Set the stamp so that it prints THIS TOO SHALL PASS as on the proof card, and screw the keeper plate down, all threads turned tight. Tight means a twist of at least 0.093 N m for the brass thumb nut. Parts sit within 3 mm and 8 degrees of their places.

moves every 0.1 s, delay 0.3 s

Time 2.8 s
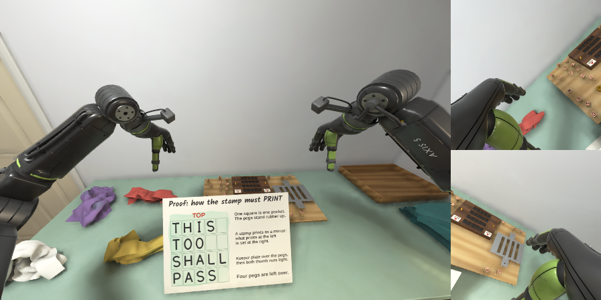C528 R574557349499600500513500599096t515488623i521606624m504606625r487607622l472604602e612555278 L450564360500600500487500401096t515512623i521394624m504394625r487393622l472396602e394556300 E507528

B497469568
B497473561
B497478551
B498483539
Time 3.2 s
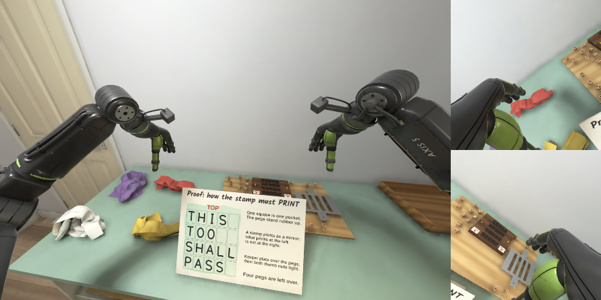C528 R573556350499600500513500599096t515488623i521606624m504606625r487607622l472604602e611555278 L449564360500600500487500401096t515512623i521394624m504394625r487393622l472396602e394556301 E507528

B499489525
B499495511
B498496510
B496492520
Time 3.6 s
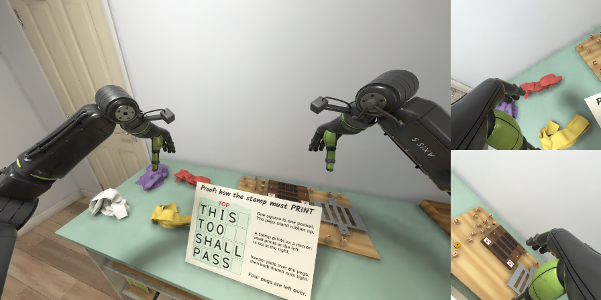C528 R573557350499600500513500599096t515488623i521606624m504606625r487607622l472604602e611555281 L449564360500600500487500401096t515512623i521394624m504394625r487393622l472396602e392557298 E507528

B494485535
B491480549
B489475559
B489472566
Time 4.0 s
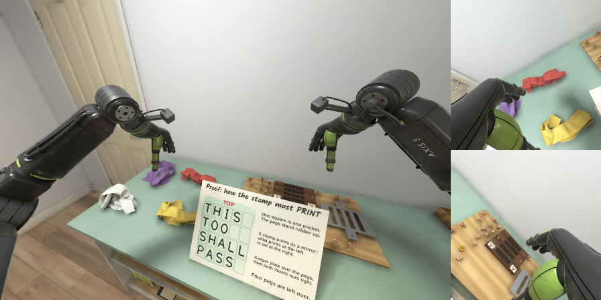C528 R573557349500600500513500599096t515488623i521606624m504606625r487607622l472604602e613555278 L450565360501600500487500401096t515512623i521394624m504394625r487393622l472396602e394556299 E507528

B489471569
B488471570
L500500501 B489472566
B490475560
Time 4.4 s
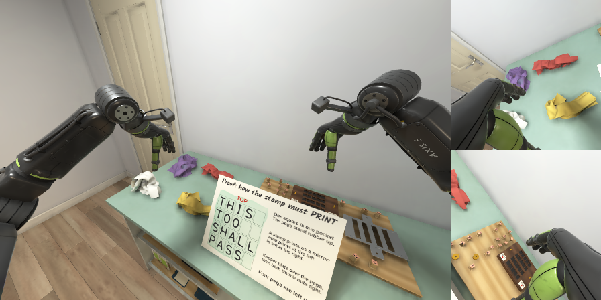C528 R574556349499600500513500599096t515488623i521606624m504606625r487607622l472604602e612555278 L450564360500600500487500401096t515512623i521394624m504394625r487393622l472396602e394556302 E507528

B492480550
B494485537
B496491523
B498496510
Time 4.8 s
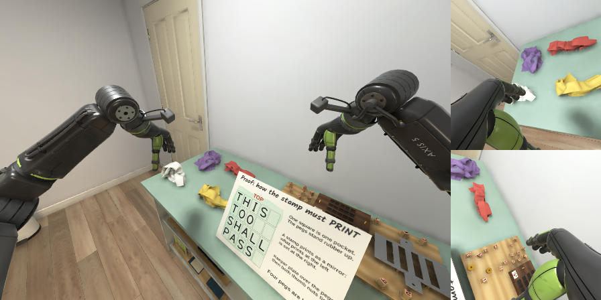C528 R573557350499600500512500599096t515488623i521606624m504606625r487607622l472604602e611555279 L449564361500600500487500401096t515512623i521394624m504394625r487393622l472396602e393556301 E507528

B497497510
B493493522
B488487537
B484482550
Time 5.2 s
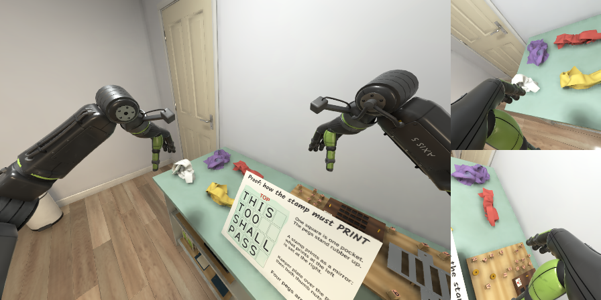C528 R573557350499600500513500599096t515488623i521606624m504606625r487607622l472604602e611555280 L450564361500600500487500401096t515512623i521394624m504394625r487393622l472396602e393556298 E507528

B481479560
B479476566
B478475570
B479476570
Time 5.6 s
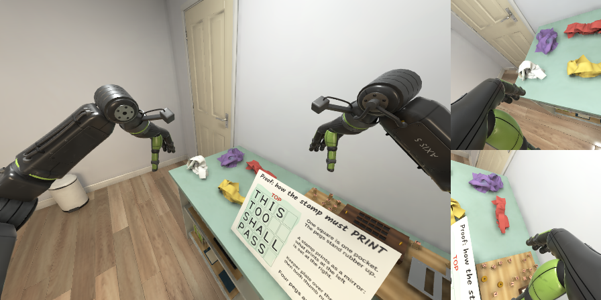C528 R574556349499600500513500599096t515488623i521606624m504606625r487607622l472604602e612555280 L450564360500600500487500401096t515512623i521394624m504394625r487393622l472396602e393556297 E507528

B480477565
B482480558
B486484548
B489488535
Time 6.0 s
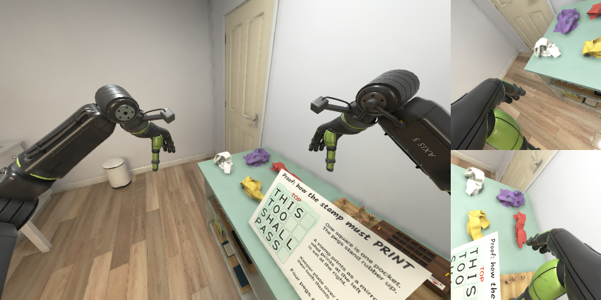C528 R573556350499600500513500599096t515488623i521606624m504606625r487607622l472604602e612555279 L450564361500600500487500401096t515512623i521394624m504394625r487393622l472396602e394556302 E507528

B493493520
hold
hold
B500500500
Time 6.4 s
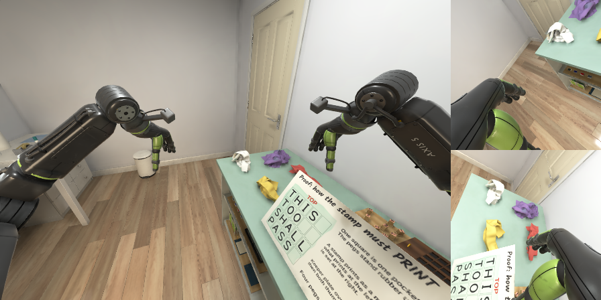C528 R573557350499600500513500599096t515488623i521606624m504606625r487607622l472604602e611555281 L449564361500600500487500401096t515512623i521394624m504394625r487393622l472396602e393557299 E507528

E488502
E464507
E432513
E400519
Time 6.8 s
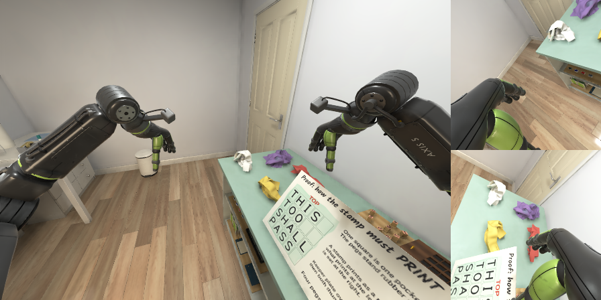C528 R573557350499600500512500599096t515488623i521606624m504606625r487607622l472604602e611555280 L449565360500600500487500401096t515512623i521394624m504394625r487393622l472396602e393556297 E507528

E374523
E359526
E356527
E365526
